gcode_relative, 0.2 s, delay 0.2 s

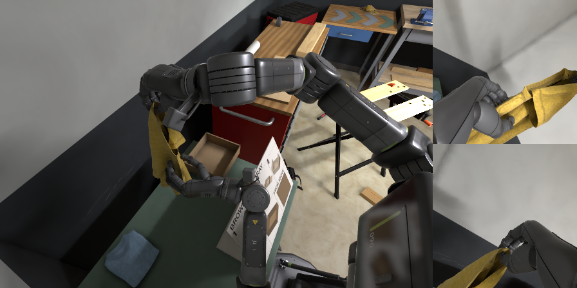R 598 -27 1393, 47 -5 -88, 88 -10 47, 0, tips 16 46 122, 22 58 125, 4 54 123, -13 53 122, -27 55 110. L 558 -9 1235, 90 -42 10, -42 -91 0, 24, tips 15 -28 123, 21 -67 125, 4 -67 125, -12 -67 122, -27 -70 109. Base. Camera 308 229 1689, 31 -57 -76, -89 -46 -2

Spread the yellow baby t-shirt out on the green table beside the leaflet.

T2 G91 G1 X0.0 Y0.0 Z0.0 A0.0 B0.0 C0.0 S17.4
T2 M100 (thumb) -1.5 14.4 4.6
T2 M100 (index) 0.0 -6.2 2.0
T2 M100 (middle) 0.0 -2.9 1.5
T2 M100 (ring) 0.0 -4.1 0.1
T2 M100 (little) 0.0 -4.1 0.0
